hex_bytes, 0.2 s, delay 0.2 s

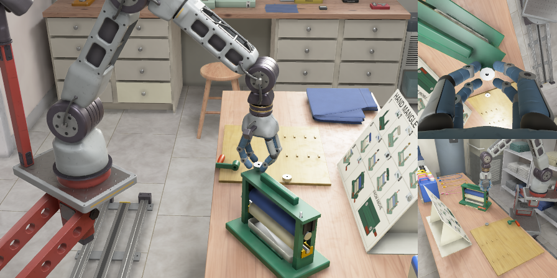R 126 742 1241, 0 100 0, -89 0 46, 21, tips 19 -18 147, 18 18 146, -18 18 147, -18 -18 146. Base. Camera 947, -1 47 88, 100 1 0

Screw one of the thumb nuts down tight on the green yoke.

7FF7FF811800800800EFA80080D8008008008008007F4801800800800800800800
